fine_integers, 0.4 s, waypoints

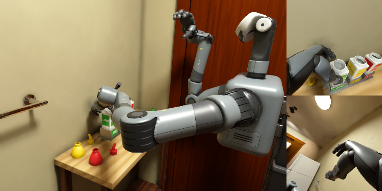R 368 -40 572, -4 95 -32, 12 32 94, 68, tips 17 4 124, 27 89 125, 6 89 125, -16 89 121. L 677 120 149, 7 -65 -76, -100 -10 -1, 68, tips 17 -4 124, 27 -88 125, 6 -89 125, -16 -89 121. Base. Camera 17 837 521, 51 -82 -28, -84 -54 4
36806,-3995,57236,-1070,-24701,-17675,6835,1673,425,12364,2741,8893,12471,560,8928,12481,-1633,8868,12120,67696,12045,14912,19034,-17326,7186,6799,1676,-429,12367,2736,-8846,12492,560,-8910,12483,-1637,-8915,12124,0,0,0

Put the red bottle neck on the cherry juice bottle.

36766,-3968,57238,-1069,-24707,-17674,6890,1686,384,12364,2783,8834,12468,560,8903,12482,-1680,8884,12121,64012,19318,16642,21194,-17653,5151,6870,1688,-352,12364,2790,-8862,12493,560,-8962,12483,-1684,-8931,12125,-6,0,2
